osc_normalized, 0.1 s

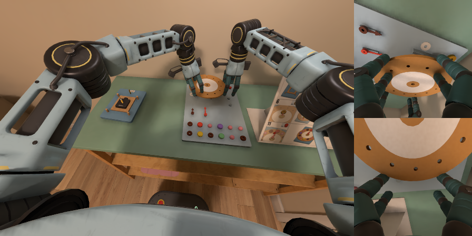R 615 -191 92, -1 -9 -100, 100 -9 0, 77, tips 19 -47 131, 19 47 131, -19 46 131, -19 -46 131. L 600 -27 97, 11 -30 -95, 93 36 0, 77, tips 19 46 131, 19 -47 131, -19 -46 131, -19 46 131. Base. Camera 129 7 455, 60 6 -80, 11 -99 0

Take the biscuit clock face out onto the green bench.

[-0.018, 0.017, 0.000, 0.000, 0.000, 0.000, -0.13, 0.000, 0.000, 0.000, 0.000, 0.000, 0.000, 0.000, 0.000, 0.000, 0.000, 0.000, 0.000, -0.015, 0.015, 0.000, 0.000, 0.000, 0.000, -0.32, 0.000, 0.000, 0.000, 0.000, 0.000, 0.000, 0.000, 0.000, 0.000, 0.000, 0.000, 0.000, 0.000, 0.000, 0.000]
